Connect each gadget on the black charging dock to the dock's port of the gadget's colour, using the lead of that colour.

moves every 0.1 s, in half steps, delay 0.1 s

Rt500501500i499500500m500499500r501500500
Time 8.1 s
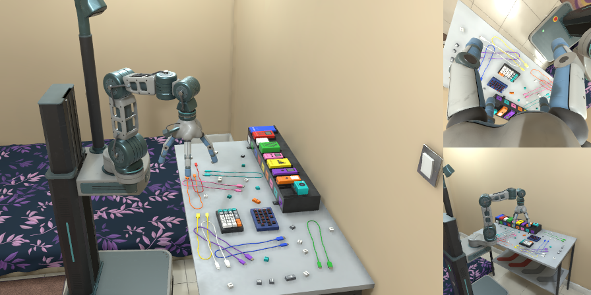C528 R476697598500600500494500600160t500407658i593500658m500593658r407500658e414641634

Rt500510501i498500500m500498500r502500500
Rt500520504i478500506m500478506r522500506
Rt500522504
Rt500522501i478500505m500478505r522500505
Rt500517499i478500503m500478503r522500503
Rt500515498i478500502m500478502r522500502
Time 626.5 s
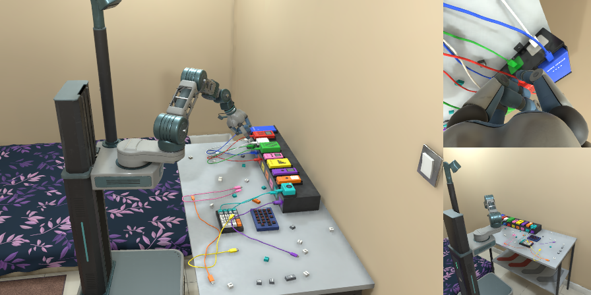C528 R538759775552585508584448515000t500521628i510500659m500481595r490500660e474666719

R521504502
hold
R520502500
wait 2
R513500499
R504500498
R504500498
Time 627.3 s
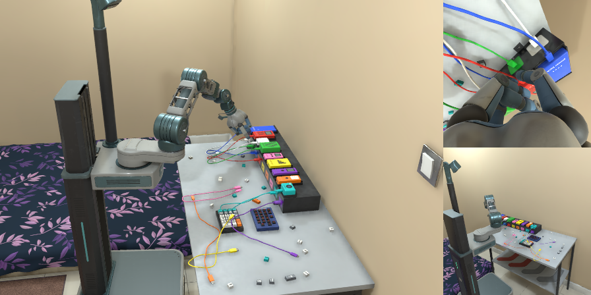C528 R538759775552585509584447514000t500521628i510500658m500481595r490500658e474666719

hold
Ri499500499r501500499
Ri499500498r502500499
Ri499500497r503500498
Ri509500500r491500500
Rr491500500
Ri508500500
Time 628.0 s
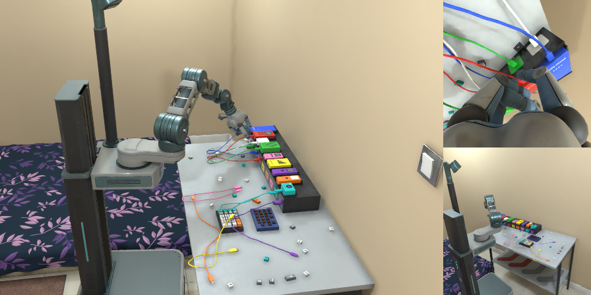C528 R539759775552585509584447514000t500521628i516500658m500481595r485500658e474666719

Ri507500501r492500501
Ri503500500r497500500
Ri501500500r499500500
Ri499500500
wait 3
R493480499
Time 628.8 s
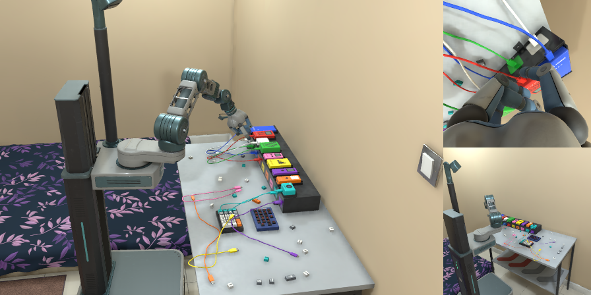C528 R539759775552585509583447514000t500521628i520500658m500481595r480500658e474666719

R486462493
R482462471500498500500
R483480444498494501500
R484496421498492501500
R485506408500490500500
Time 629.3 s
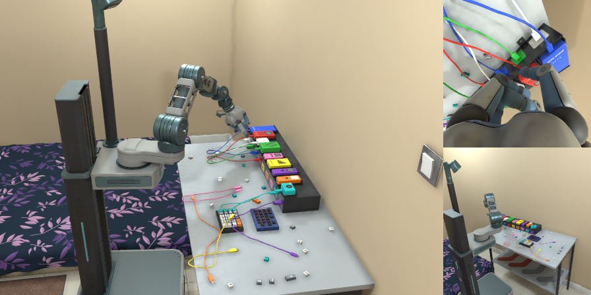C528 R535753767552585510583447517000t500521628i520500658m500481595r480500658e471657708

R483510404501490502500e490472419
R484510402501490502500e488474420
R484508402500490500500e486474425
R484508402500490500500e484478426
R484510402499490503500e487478427
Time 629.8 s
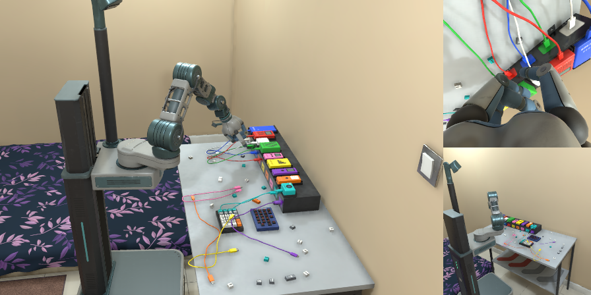C528 R531755741551584515581446524000t500521628i520500658m500481595r480500658e467650687

R484510402499490503500
R486510405498490501500
R485508404500490500500
R484510402500490500500
R484512402501490502500
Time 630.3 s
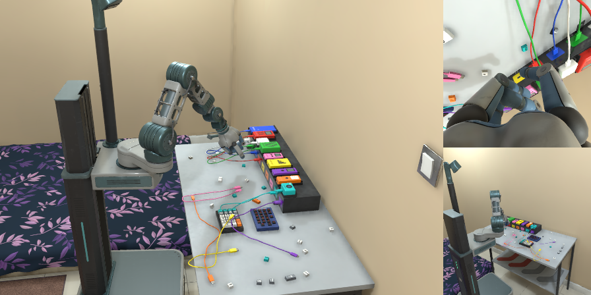C528 R527758715549585520578447532000t500521628i520500658m500481595r480500658e464645670

R485514404501490502500
R486518405500490500500
R486528414
R488534429
R492534449
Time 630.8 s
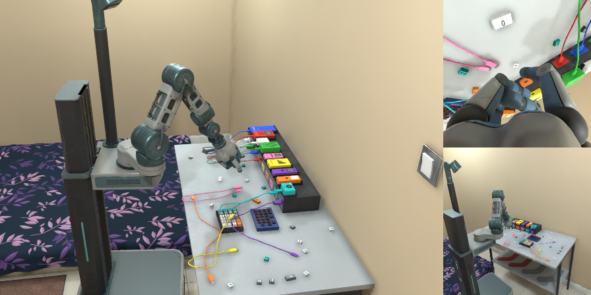C528 R522763691548585524576447538000t500521628i520500658m500481595r480500658e464644657

R495526465
R497514484
hold
R500500500498498501500
hold
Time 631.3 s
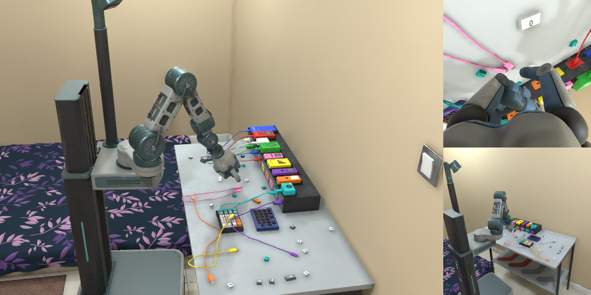C528 R521768685548585523576447538000t500521628i520500658m500481595r480500658e466646655

hold
hold
hold
hold
R502512479500492500500
R501526458502484499500
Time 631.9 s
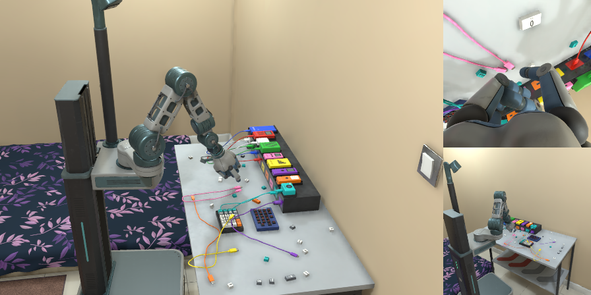C528 R521768684547585524575447540000t500521628i520500658m500481595r480500658e467646654

R503530448502480499500
R502528455502480499500
R500524471
R501520487501496502500
R501518497
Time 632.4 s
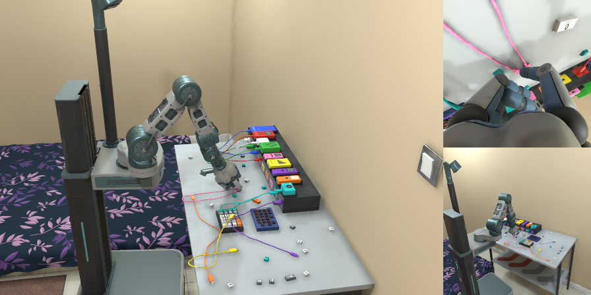C528 R522775674543585531569447549000t500521628i520500658m500481595r480500658e473652645

R501518502500500500500
R502514505500506500500e505512511
R506508513500514500500
R505502522500522500500
R504502529500526500500
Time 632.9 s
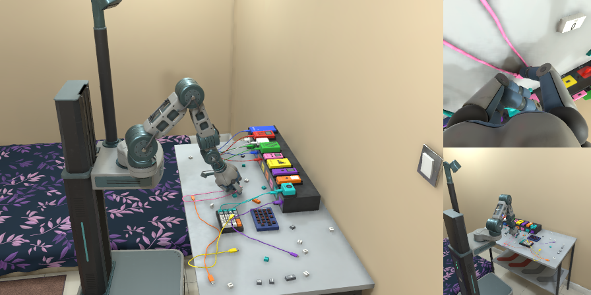C528 R523778677546585527574447542000t500521628i520500658m500481595r480500658e474654650

R501502530500528500500r501500500
R499500531500526500500i500500499r501500499
R499502531498522501500
R496500530498518501500
R495500528500514500500i501500501
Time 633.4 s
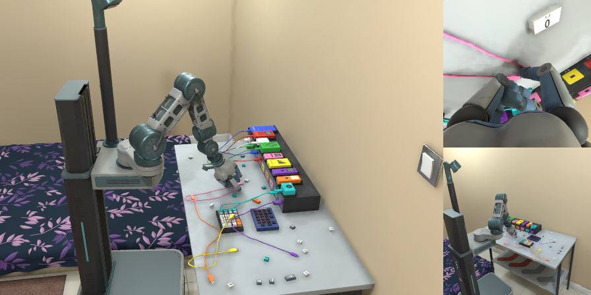C528 R523778684550585516581447526000t500521628i519500657m500481595r481500657e473654665

R495500524500512500500i501500501r499500500
R498500514500508500500
Rr499500501
hold
hold
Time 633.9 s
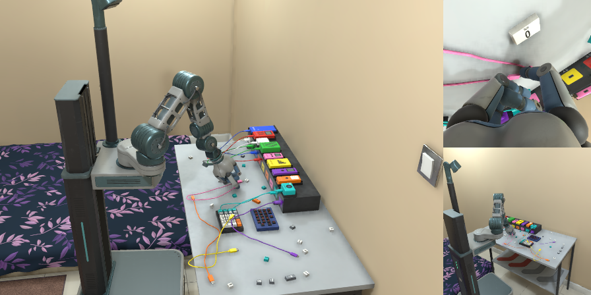C528 R522778688551585514582447521000t500521628i520500658m500481595r480500657e471654669

hold
Rr501500500
R500492500
R501474502
R498462505500498500500
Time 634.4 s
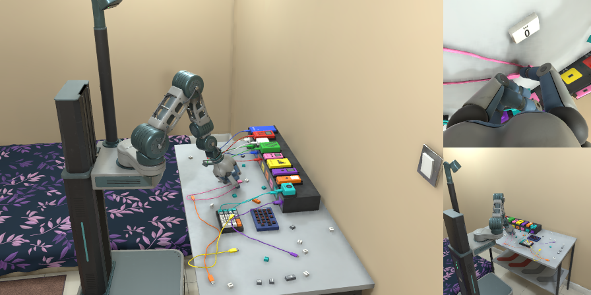C528 R522776688551585514582447521000t500521628i520500658m500481595r481500658e470652668

R495464509500492500500
R494472516500484500500r499500500
R494480520500476500500
R493486523500472500500
R493490523500472500500
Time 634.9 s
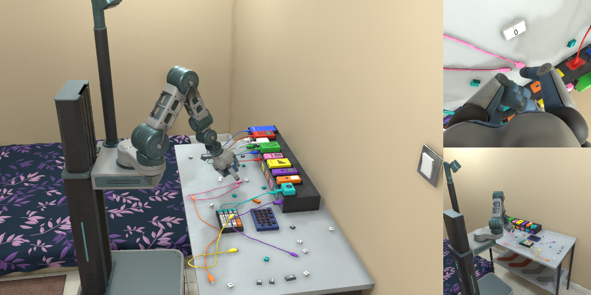C528 R521769692548585522578447534000t500521628i520500658m500481595r480500658e467647663

R493492519500478500500
R496494515502484499500
R498496510502490499500
hold
hold
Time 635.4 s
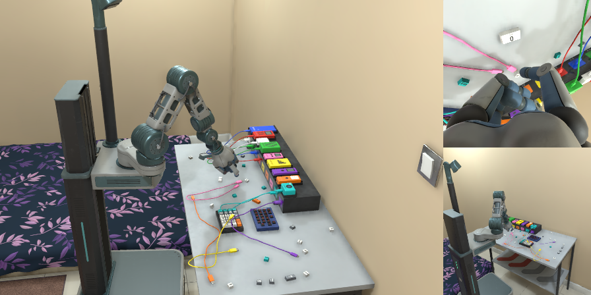C528 R519768696545585528572447544000t500521628i520500658m500481595r480500658e467646661

hold
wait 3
R510502498498488501500
R521504497498478501500
R526510495498478501500
R520518495500482500500
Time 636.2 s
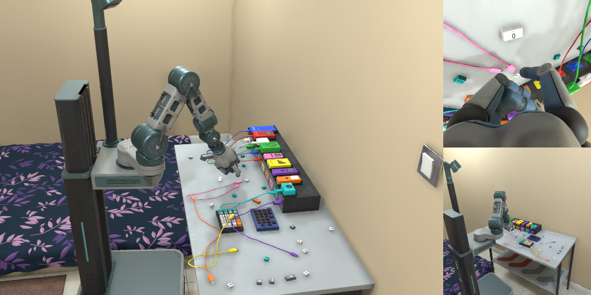C528 R522768696542585532568447551000t500521628i520500658m500481595r480500658e471648658

R513526499500488500500
R506532499
R500530500
R499522498
R501518497
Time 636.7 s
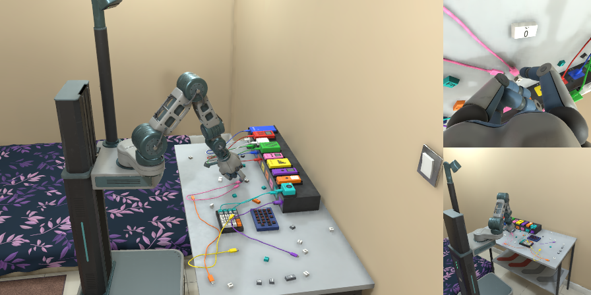C528 R524775695540585534564448556000t500521628i520500658m500481595r480500658e477653659

R500516500
R500510500
hold
hold
hold
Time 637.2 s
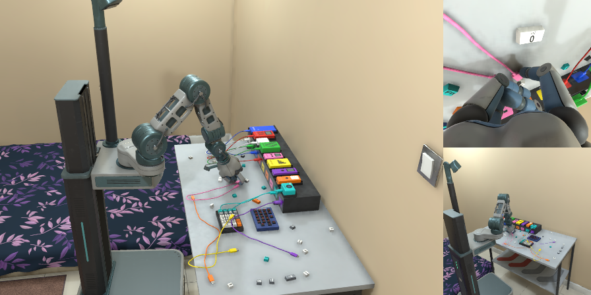C528 R525778695540585534564448556000t500521628i520500658m500481595r480500658e478655659

Ri492500500r508500500
Ri481500491r519500491
Ri481500490r519500490
Ri482500490r518500490
Ri483500489r517500489
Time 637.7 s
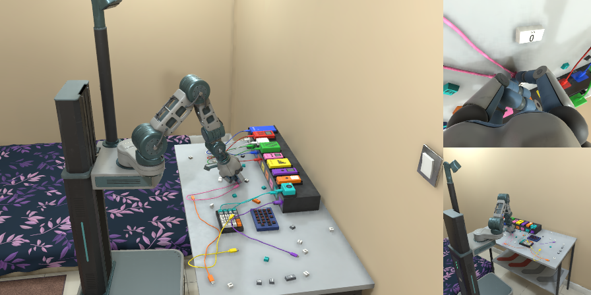C528 R525778695540585534564448556000t500521628i509500654m500481595r491500654e478655659

Ri483500489
Ri483500488r517500488
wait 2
R500492500
R501480502500502500500
R505472506502510499500
R507472510502518499500
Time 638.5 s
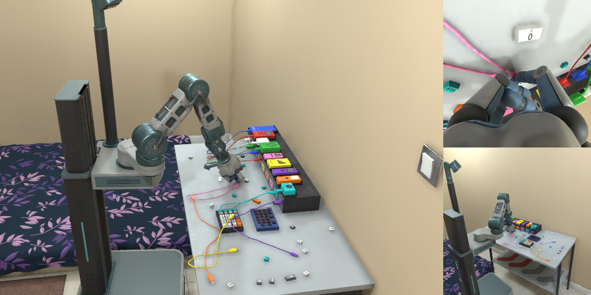C528 R525775695540585534565447555000t500521628i509500654m500481595r491500653e476652659

R507476510500520500500
R508482507498518501500
R505488506499512498500
hold
hold
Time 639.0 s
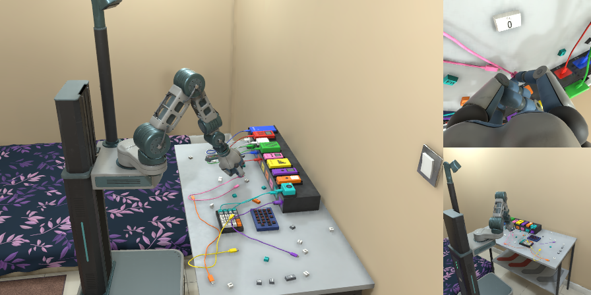C528 R526770697545585528572447545000t500521628i509500654m500481595r491500653e473649663

R502500499
hold
hold
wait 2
R514492502
R530484504
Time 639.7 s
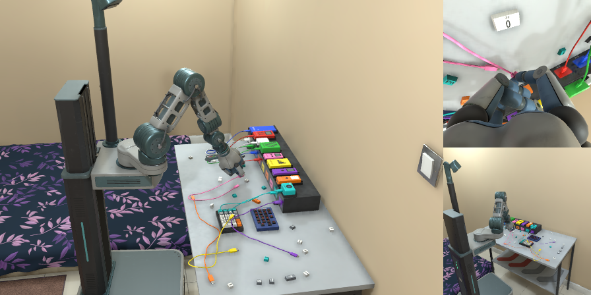C528 R528770697545585528572447545000t500521628i509500654m500481595r491500653e473649662

R535492504501498502500e510504489
R528504505e512516492
R516512502e513516501
R505516502
R500520500
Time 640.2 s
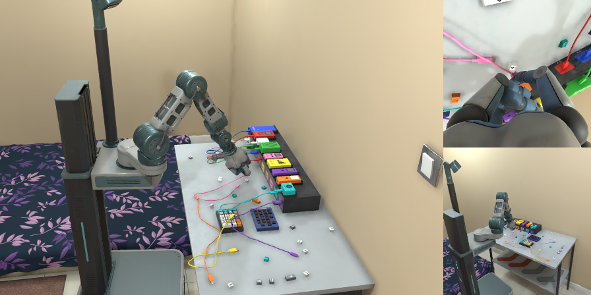C528 R534771698544585528572447545000t500521628i509500654m500481595r491500653e476651662

R500520500
R500518500
R500516500
R500510500
hold
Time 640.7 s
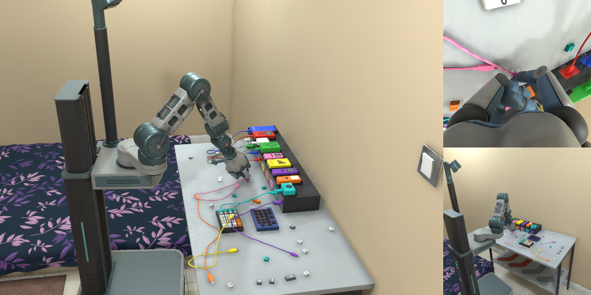C528 R534775698544585528572447545000t500521628i509500654m500481595r491500653e478654663

hold
Ri488500493r512500493
Ri508500500r492500500
hold
hold
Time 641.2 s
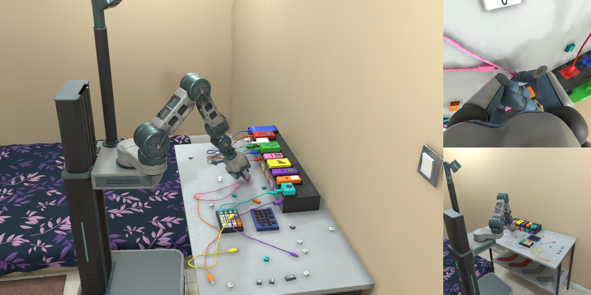C528 R533775698544585529572447545000t500521628i512500653m500481595r488500653e479654663

Ri512500502r488500502
Ri507500503r493500503
Ri504500503r496500503
Ri500500503r500500503
hold
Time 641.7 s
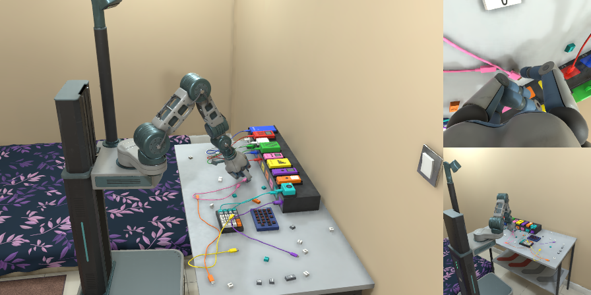C528 R534775698545585529572447545000t500521628i521500657m500481595r479500656e479654663

hold
Ri499500500r501500500
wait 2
R497504497
R490506493500498500500
R488506492
R490506492
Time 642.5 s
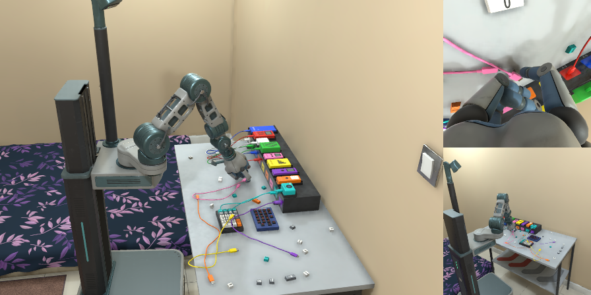C528 R532776697544585529572447546000t500521628i520500657m500481595r479500657e479655663

R490506492
R490506493500498500500
R494504496
hold
hold
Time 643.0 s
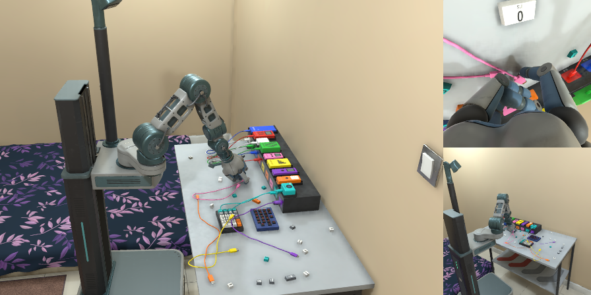C528 R530777696544585529571447546000t500521628i520500657m500481595r479500657e479655662

hold
Ri492500500r508500500
hold
Ri492500500r508500500
Ri491500500r509500500
hold
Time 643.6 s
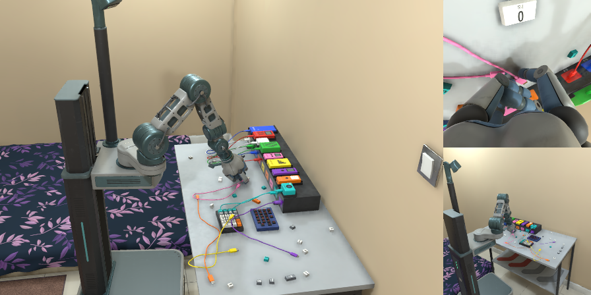C528 R530777696544585529571447546000t500521628i516500659m500481595r484500659e479655662

hold
Ri487500496r512500496
Ri483500492r517500493
Ri481500491r519500491
hold
